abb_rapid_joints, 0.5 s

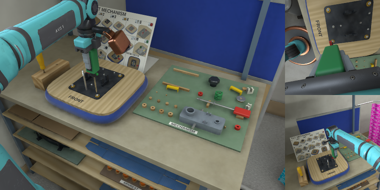R joints 32 -13 105 1 88 97, 452 -239 231, 1 1 -100, 78 -63 0, 42. Base. Camera -415 -235 739, 76 -18 -63, -25 -97 -1
MoveAbsJ [31.8,-13.4,105.3,0.8,87.8,97.2], vmax, fine, tool0;
g_MoveTo 41.8;
Set_base [0.0,0.0,0.0];

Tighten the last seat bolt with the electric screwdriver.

MoveAbsJ [20.5,-11.5,101.8,0.3,89.6,111.1], vmax, fine, tool0;
g_MoveTo 31.8;
Set_base [0.1,0.0,0.0];
